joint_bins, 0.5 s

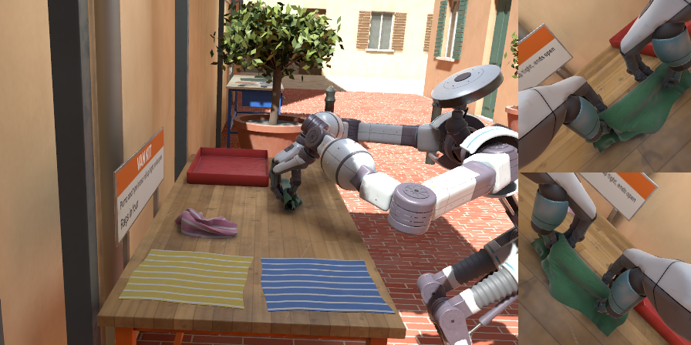R joints 121 39 -77 109 58 -79 52, 790 -54 897, 0 -4 -100, 96 27 -1, 24, tips 23 32 154, 30 78 154, 6 74 155. L joints 114 44 -69 110 58 -79 51, 794 101 898, 0 -3 -100, -98 22 -1, 0, tips 21 -45 152, 30 -63 153, 6 -59 153. Torso joints 271. Base. Camera 881 1900 1459, 0 -97 -26, -100 -2 4

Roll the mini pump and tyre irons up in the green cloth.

125 128 127 127 125 130 128 19 128 128 128 128 128 128 128 128 128 125 128 127 127 125 130 128 0 128 128 128 128 128 128 128 128 128 128 128 128 128
